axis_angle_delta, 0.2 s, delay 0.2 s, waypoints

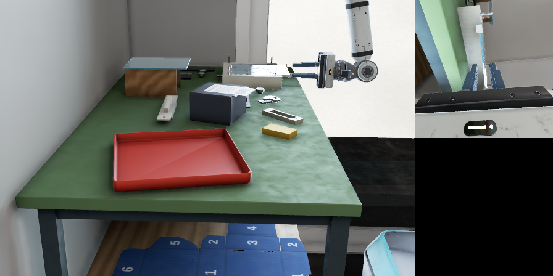R 547 -154 40, 100 6 0, 0 0 100, 22. Base. Camera 671 1506 402, 9 -93 -34, -99 -10 0

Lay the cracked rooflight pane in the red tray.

position: 0.5 0.0 -0.1; rotation: -0.87 0.16 0.47 0.1
base: 0.0 0.0 0.0
